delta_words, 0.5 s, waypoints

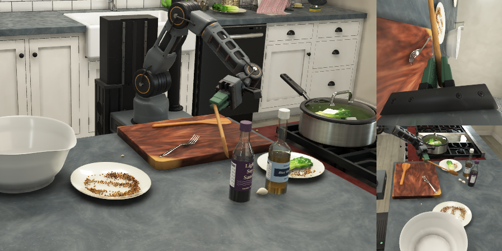R 120 558 1813, -62 33 -71, -15 -94 -31, 11. Camera 1638, 2 33 94, 100 -5 0

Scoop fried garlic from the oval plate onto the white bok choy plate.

R left 70 near 90 cw 20 tipleft 1 close 11
